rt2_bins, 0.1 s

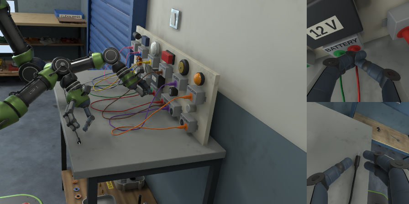R 370 -212 49, -6 -82 -57, -89 -22 40, 20, tips 0 -19 145, 12 18 146, -12 18 146. L 719 65 50, 81 8 -58, -19 -90 -40, 0, tips 0 1 141, 12 6 142, -12 -11 146. Base. Camera 230 -1190 580, 35 85 -39, 93 -34 9

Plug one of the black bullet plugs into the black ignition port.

0 128 128 128 128 128 128 215 128 128 128 128 128 128 128 128 128 126 128 127 128 128 128 255 128 128 128 128 128 128 128 128 128 128 128 128
